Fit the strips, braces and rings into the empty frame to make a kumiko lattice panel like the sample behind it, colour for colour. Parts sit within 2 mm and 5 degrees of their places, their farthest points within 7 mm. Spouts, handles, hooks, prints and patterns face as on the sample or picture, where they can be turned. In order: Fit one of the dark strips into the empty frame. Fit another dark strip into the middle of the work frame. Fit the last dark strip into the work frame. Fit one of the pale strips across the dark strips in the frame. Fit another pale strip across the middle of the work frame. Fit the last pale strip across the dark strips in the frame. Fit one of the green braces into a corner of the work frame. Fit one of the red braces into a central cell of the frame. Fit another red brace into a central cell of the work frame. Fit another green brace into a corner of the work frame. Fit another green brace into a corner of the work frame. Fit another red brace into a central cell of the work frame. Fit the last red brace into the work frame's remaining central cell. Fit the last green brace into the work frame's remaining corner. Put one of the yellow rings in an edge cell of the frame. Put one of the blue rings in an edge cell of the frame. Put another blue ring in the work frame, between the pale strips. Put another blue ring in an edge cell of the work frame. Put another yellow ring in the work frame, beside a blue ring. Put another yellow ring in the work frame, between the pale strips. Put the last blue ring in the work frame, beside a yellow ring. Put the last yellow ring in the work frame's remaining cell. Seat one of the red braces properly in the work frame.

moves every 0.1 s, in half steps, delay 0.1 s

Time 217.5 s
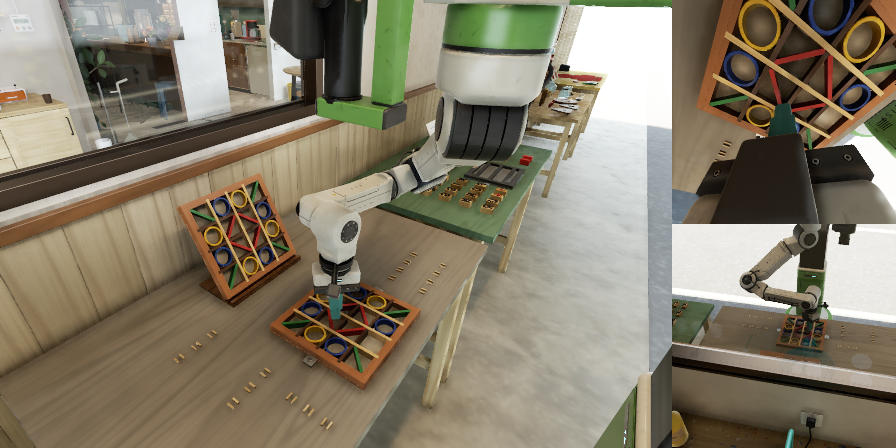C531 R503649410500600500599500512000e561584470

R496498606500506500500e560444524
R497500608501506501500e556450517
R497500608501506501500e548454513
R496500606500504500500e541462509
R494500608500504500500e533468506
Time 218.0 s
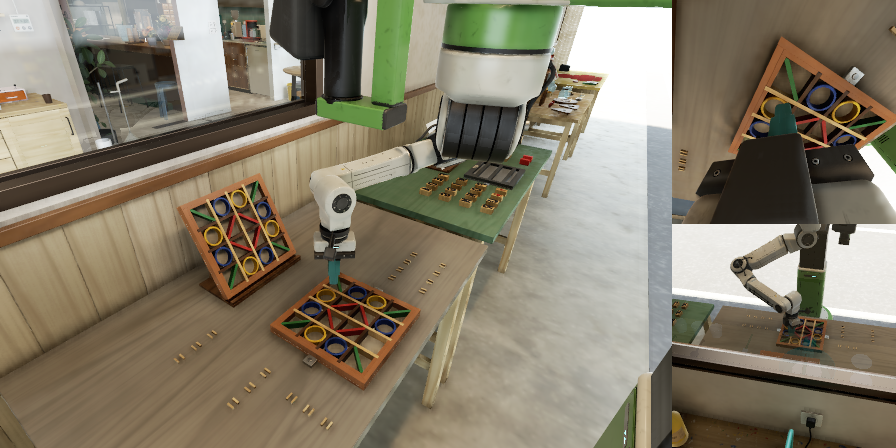C531 R502648439500600500600500507000e575571474

R496500606500506500500e526470505
R496498606500506500500e518474504
R496498606500506500500e513480504
R497500608e507484504
R497500608501506501500e502486504
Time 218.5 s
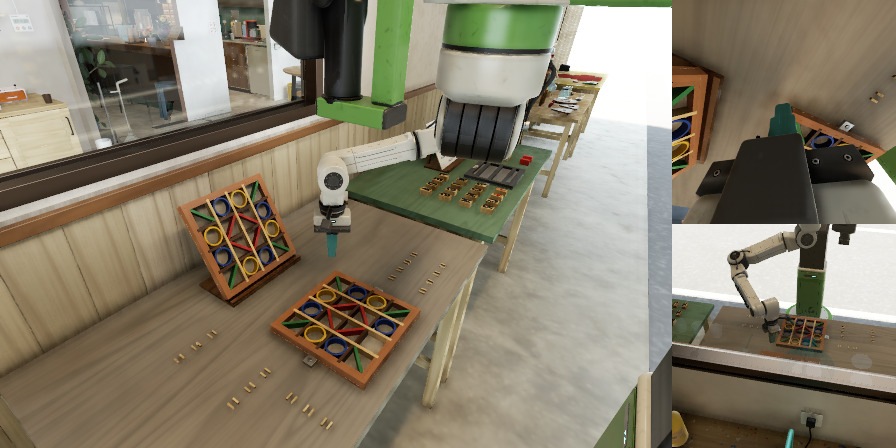C531 R501648468500600499600500502000e580565475

R496500606501506501500e496490504
R496500606500506500500e487496505
R496500606501504499500
R496500606503504500500
R496498606501506501500
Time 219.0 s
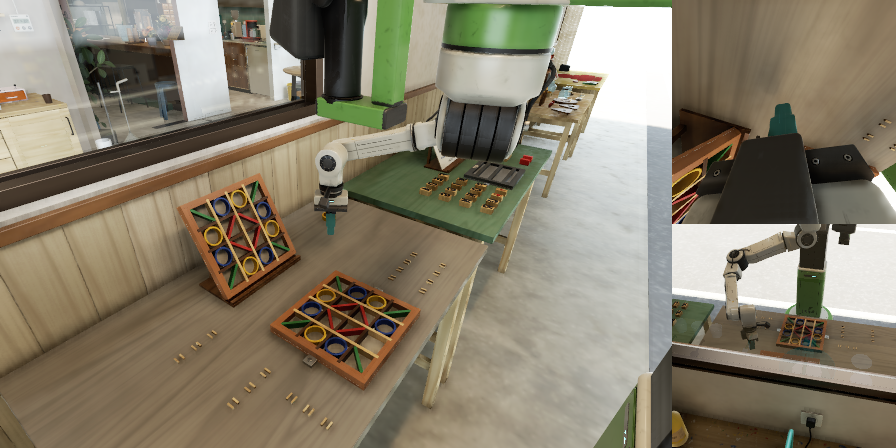C531 R500649496500600500600500497000e576563477

R496498606500506500500
R496500606500506500500
R494504605503506500500
R495510603503504500500
R495514595501504501500
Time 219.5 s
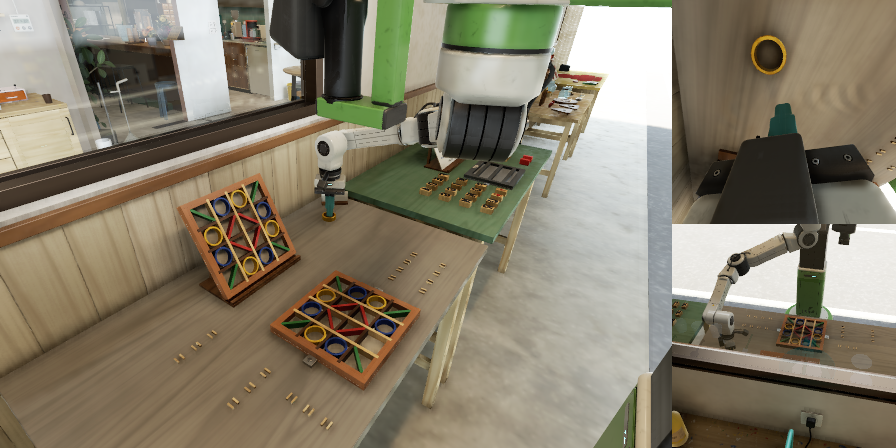C531 R499649522500600500600500492000e566563479

R496518574501504501500
R497520550501504499500
R498520526501502499500
R499516507
hold
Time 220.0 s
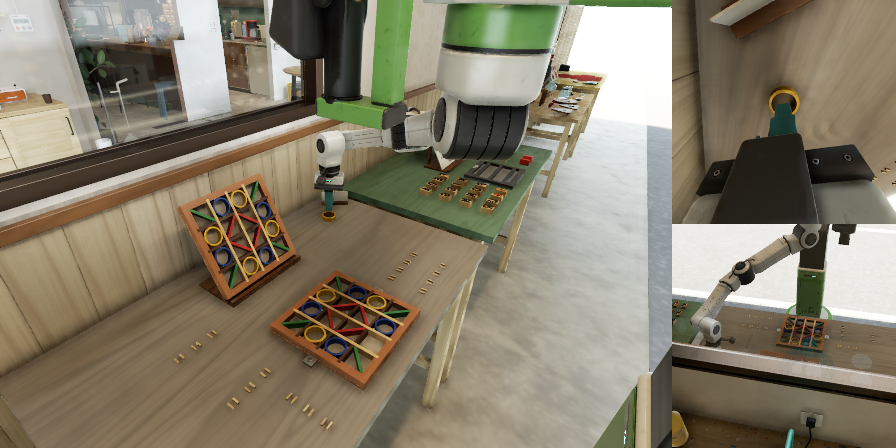C531 R498654536500600499599500490000e549567478

R500502500
hold
hold
R501508499
R503518500
R500524500
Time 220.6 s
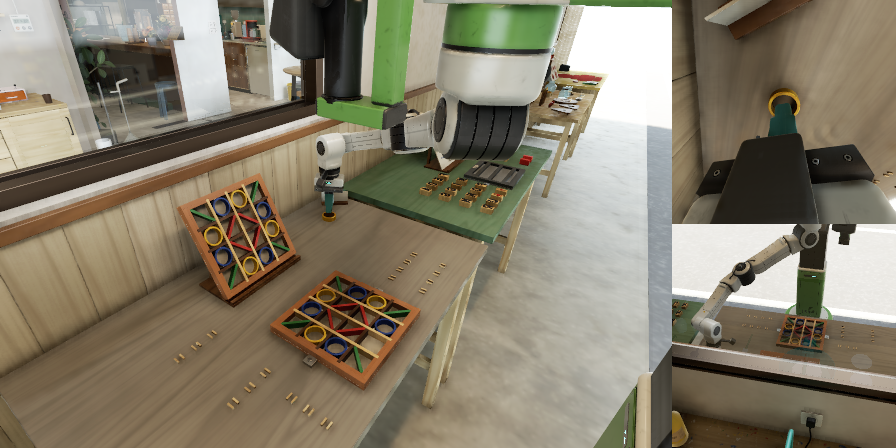C531 R498656536500600500599500490000e548568477

R499524499
R499522499
R500516500500500500514
R500508500
R500504500
